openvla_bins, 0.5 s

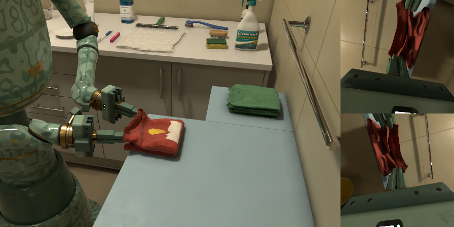R -136 65 794, 99 4 11, 9 -82 -57, 2. L -99 1 890, 89 31 -32, -9 83 56, 4. Base. Camera 539, 0 -83 -56

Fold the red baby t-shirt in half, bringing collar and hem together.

124 130 130 126 129 126 0 122 129 129 128 129 126 0 128 128 128
